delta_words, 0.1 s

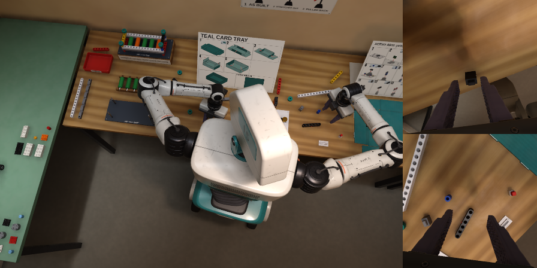R 565 1406 541, 0 100 0, 38 0 -93, 64. L -22 1463 505, -15 94 -31, 90 1 -43, 40. Base. Camera 1524, -4 95 30, 100 4 0

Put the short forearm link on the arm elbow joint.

R right 0 L left 1 down 12 near 5 B500500500
